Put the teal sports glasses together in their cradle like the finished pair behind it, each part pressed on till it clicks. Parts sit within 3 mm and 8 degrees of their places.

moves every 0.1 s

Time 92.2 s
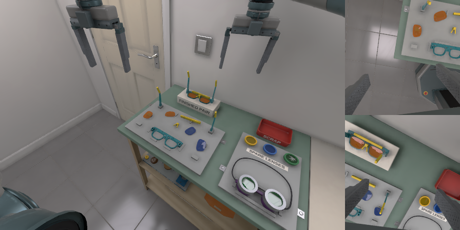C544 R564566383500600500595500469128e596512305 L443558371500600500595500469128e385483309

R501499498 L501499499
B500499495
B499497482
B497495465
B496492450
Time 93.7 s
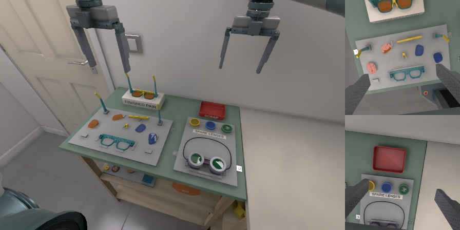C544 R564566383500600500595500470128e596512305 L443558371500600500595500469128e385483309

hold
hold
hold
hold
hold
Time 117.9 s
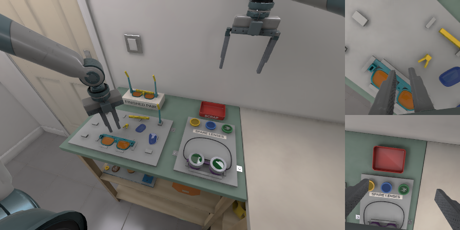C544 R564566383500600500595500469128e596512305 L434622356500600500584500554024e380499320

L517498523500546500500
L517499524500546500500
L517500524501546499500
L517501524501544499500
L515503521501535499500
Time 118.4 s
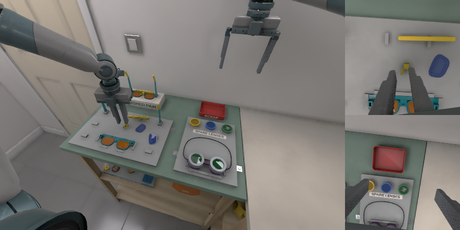C544 R564566383500600500595500469128e596512305 L442622367500600500599500487024e383504327

L513505517500524500500
L509504510500513500500
hold
hold
hold
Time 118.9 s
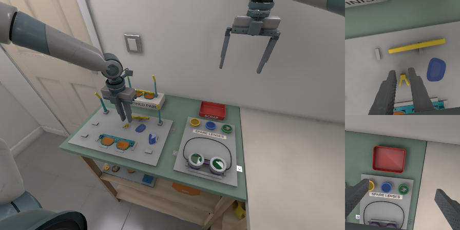C544 R564566383500600500595500469128e596512304 L444623370500600500596500472024e387507331

hold
hold
L500504499
L500509498
L500514498
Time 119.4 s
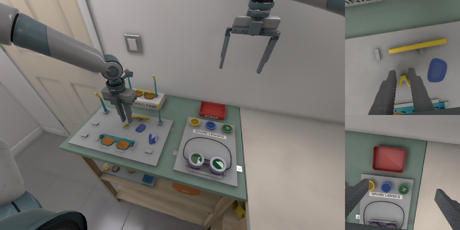C544 R564566383500600500595500469128e596512305 L444625370500600500596500472024e387507331

L500515498501499500500
L500512498
L500508499
hold
hold
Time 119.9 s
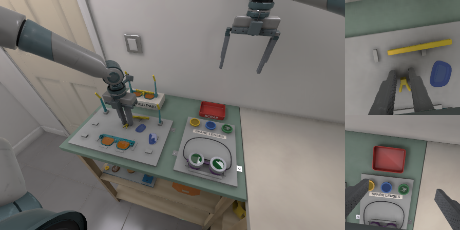C544 R564566383500600500595500469128e596512305 L444629370500600501596500472024e388509333

hold
L501499498500500500476
hold
hold
L500499499
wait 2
L500495499
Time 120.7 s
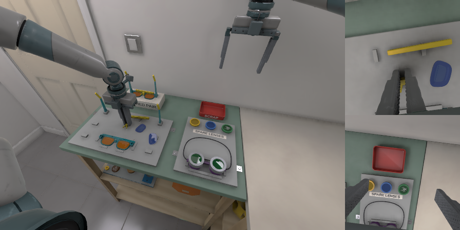C544 R564566383500600500595500469128e596512305 L444629370500600500596500472010e388509333

L500490498
L499482493
L497477486
L493480470
L489488456
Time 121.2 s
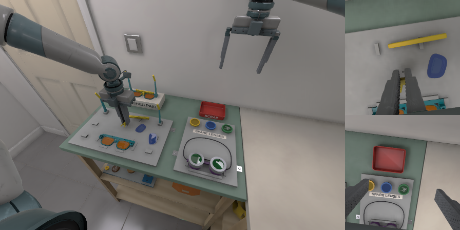C544 R564566383500600500595500469128e596512304 L443624368500600501596500473010e384506329

L486496447
L487501448
L490505459
L493508472
L497507485499500501500
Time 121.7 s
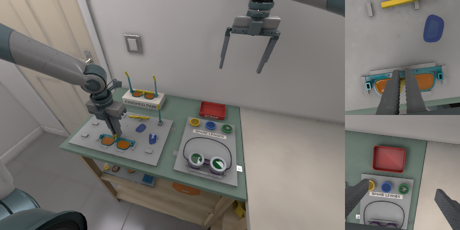C544 R564566383500600500595500469128e596512305 L438624349500600501596500472010e376505322

L499504493
hold
hold
hold
hold
L500501499
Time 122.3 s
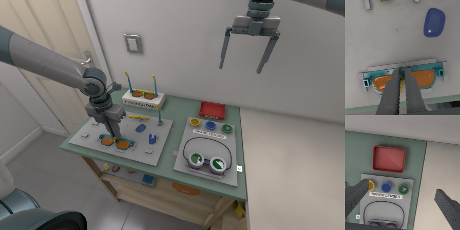C544 R564566383500600500595500469128e596512305 L438625348500600500596500472010e376505322

L500503499
L500505499
L501505499
L501504499
L501503499
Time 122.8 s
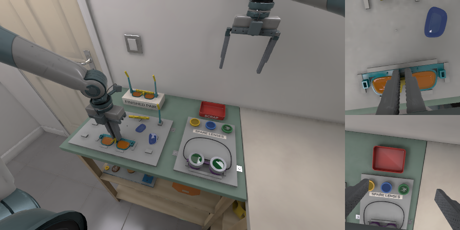C544 R564566383500600500595500469128e596512305 L438627348500600500596500472010e376506323

hold
hold
hold
hold
L501500498500501500510
L501500498500501500508
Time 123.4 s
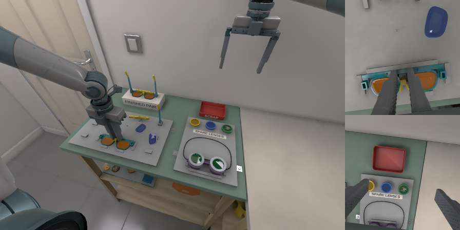C544 R564566383500600500595500469128e596512305 L438628348500600500596500472020e377506323

hold
L500499499500500500500
L500495499
L500487499
L500485496
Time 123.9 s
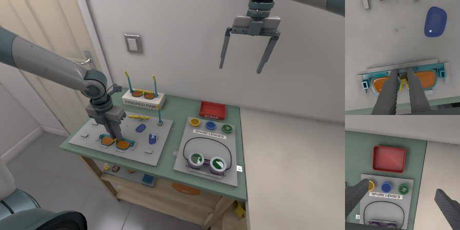C544 R564566383500600500595500469128e596512305 L437627348500600500596500472018e376506322

L499488490
L498494488
L498497491
hold
hold
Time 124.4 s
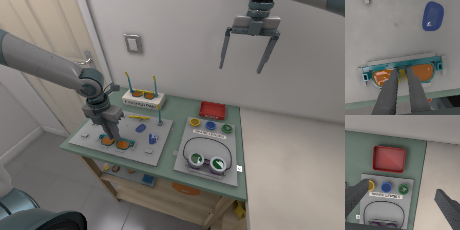C544 R564566383500600500595500469128e596512305 L437624345500600500596500472018e374505320

L501499498500500500482
hold
hold
L500499499
L500501499
L500504499
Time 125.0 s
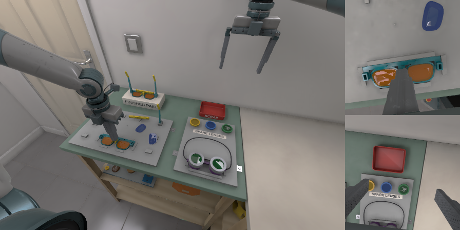C544 R564566383500600500595500469128e596512305 L437624345500600500596500472000e374505320

L500507499
L500509499
L500510499
L500514499
L500515499
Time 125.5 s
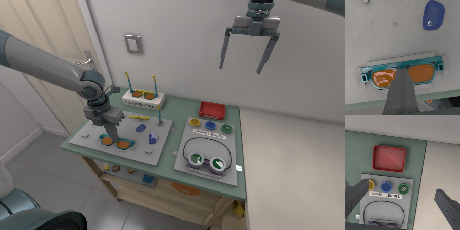C543 R564566383500600500595500469128e595512306 L437626346500600501596500472000e374506322

hold
hold
hold
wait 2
L500506499
L500497499
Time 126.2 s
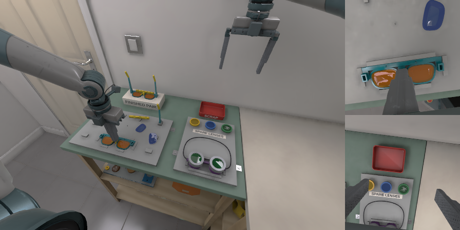C543 R564566384500600500595500469128e595513306 L437626346499600500596501472000e375506322

L500490499
L501483501
L506478507500500499500
L512479517500499498540
L520486534500498497540
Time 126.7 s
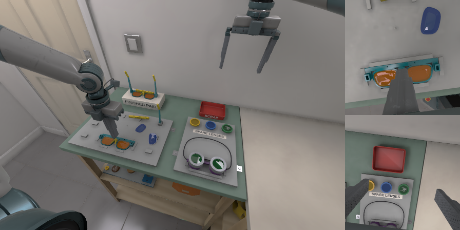C544 R564566383500600500595500469128e596512305 L438620347501600500596499472000e375503319

L526493549499498496540
L531498558499498495540
L533499561499498495540
L532500559500498495540
L530502554500498495535
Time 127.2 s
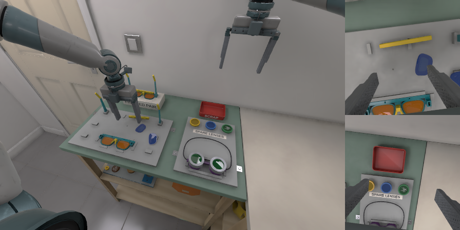C544 R564566383500600500595500469128e596512304 L450619369506600497597493475108e386505330

L523506542
L516510528
L509509515
L504505505501499499500
L502501501
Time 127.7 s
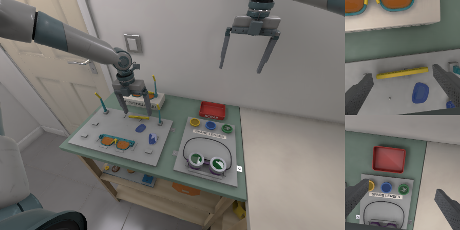C544 R564566383500600500595500469128e596512304 L456622381509600497597490476115e393509337

hold
hold
hold
L500504499
L499508498
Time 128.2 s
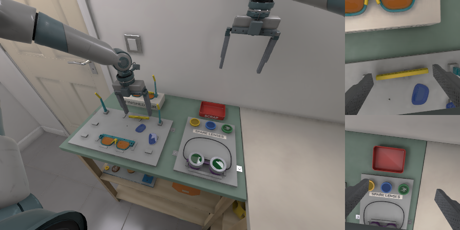C544 R564566383500600500595500469128e596512304 L456623381510599498597490477115e393510337

L500512498499500500500
L500512498
L501510499
L501507499
hold
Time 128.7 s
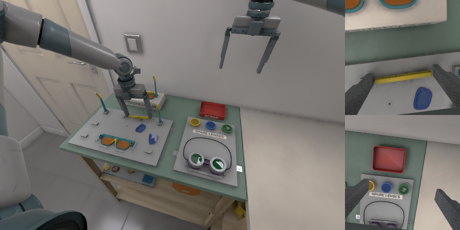C544 R564566383500600500595500469128e596512304 L456627381510599497597489477115e394512338

hold
hold
L501499498500500501488
hold
hold
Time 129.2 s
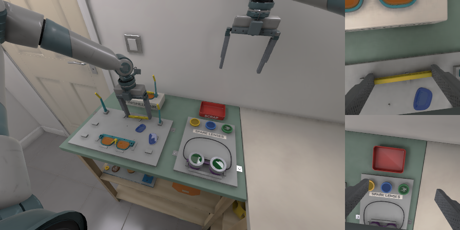C544 R564566383500600500595500469128e596512304 L456628381509600497597490477109e395512339

hold
hold
L500499499500500500493
L500499499500500500504
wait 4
L501495499
L500490498
L497483492501500500500
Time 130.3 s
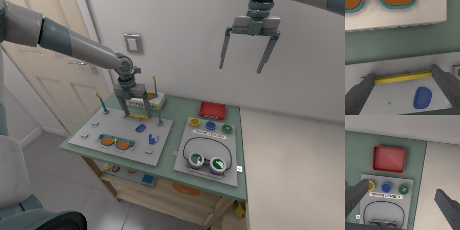C544 R564566383500600500595500469128e596512304 L456626381509600497597490477109e395512338

L492480483501501501500
L484484469501501503500
L477491457501502504500
L472496448501502505500
L470498445501502505500e473491475
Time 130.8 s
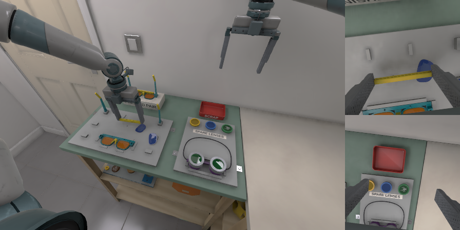C544 R564566383500600500595500469128e596512305 L448622367505600499597495475109e387506331

L471500446501502505500
L474502450501502505500
L480505461
L487507474500501503500
L493506486
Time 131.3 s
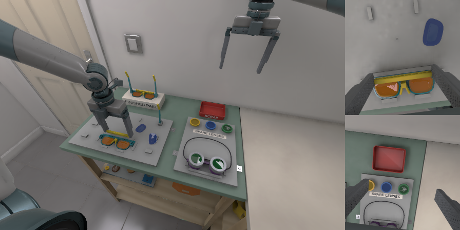C544 R564566383500600500595500469128e596512305 L439624351500600500596500473109e378504323

hold
hold
hold
hold
L501502498
L501505498
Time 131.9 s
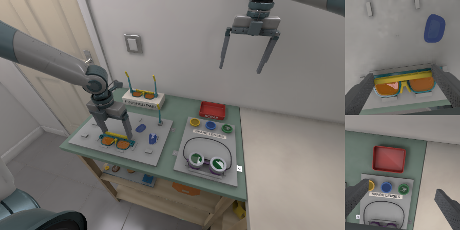C544 R564566383500600500595500469128e596512305 L438625350500600500596500473109e378504323

L501507498
L500507499
L500505499
L500504499
hold
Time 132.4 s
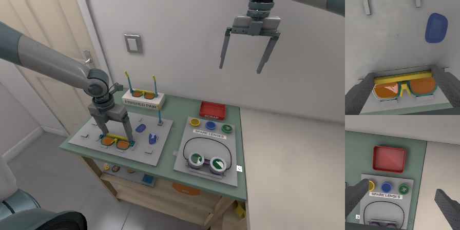C544 R564566383500600500595500469128e596512305 L438628350500600500596500472109e378505324

hold
hold
L500500499500500500510
L500500499500500500507
hold
hold
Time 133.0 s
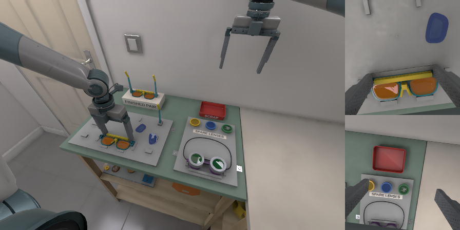C544 R564566383500600500595500469128e596512305 L438628350500600500596500472116e378506324

L501495498
L501489498
L501487497
L500490495
L500494494
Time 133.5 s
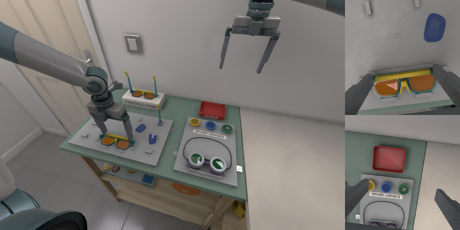C544 R564566383500600500595500469128e596512305 L438625350500600500596500472116e377504323

hold
hold
L500499499
L500499499500500500460
L500499499500500500460
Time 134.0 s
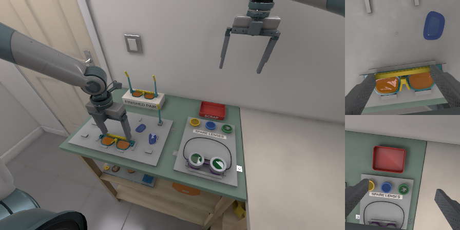C544 R564566383500600500595500469128e596512305 L438625349500600500596500472104e377504322

L500499499500500500460
L501499499501500500474
hold
hold
L500500498500500500500
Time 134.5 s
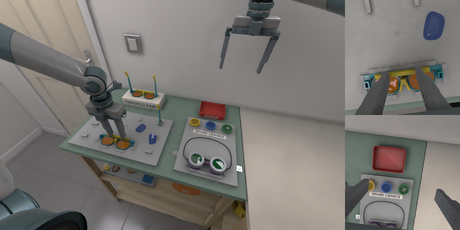C544 R564566383500600500595500469128e596512305 L438625349500600500596500472050e377504322

L500503498
L500507499
L501509499
L501510499
L500513499
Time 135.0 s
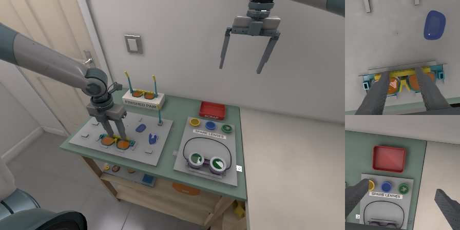C543 R564566383500600500595500469128e596512305 L438626349500600501596500472050e377505324

L500515499
hold
hold
hold
R500500501 L500500501500500500500
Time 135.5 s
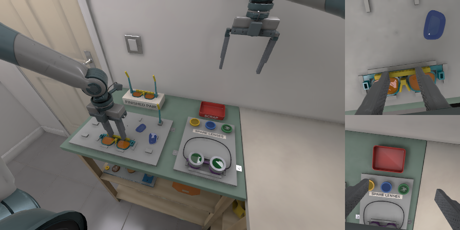C543 R564566384500600500595500469128e595513306 L438626350500600500596500472050e377505324

R500500500
hold
hold
hold
L500500500
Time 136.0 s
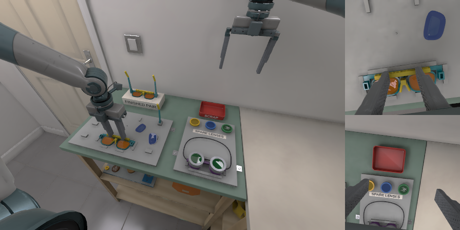C544 R564566383500600500595500469128e596512305 L438626349500600500596500472050e377505323

hold
L500499500
L500498500
L500492500
L501485499
L508481500
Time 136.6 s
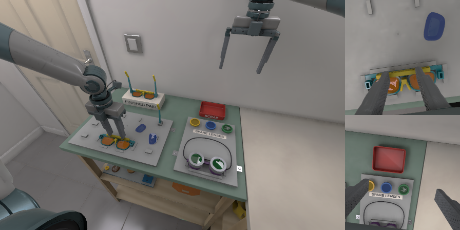C544 R564566383500600500595500469128e596512305 L438624349500600501596500472050e377504321

L518481501500500500478
L532486504
L546492507e542492528
L556497509e546503536
L562499510e543514539
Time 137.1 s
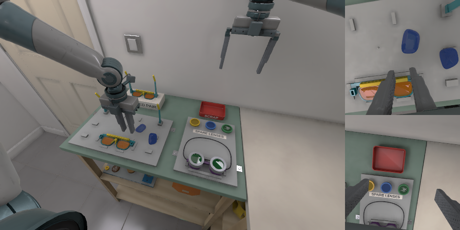C544 R564567383500600500595500469128e596512305 L453619352499600500596501472028e388499328

L563499510e544516537
L563500510e543520535
L558502515e543520532
L551505521e541519528
L537507523
